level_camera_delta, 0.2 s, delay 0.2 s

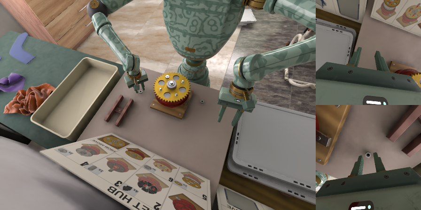R -168 724 513, 0 100 0, -91 0 -41, 30. L 209 570 240, -15 90 -41, -94 0 35, 40. Base. Camera 755, -8 87 49, 100 9 0

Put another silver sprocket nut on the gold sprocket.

R500520500499502500500 L500500500 B500500500
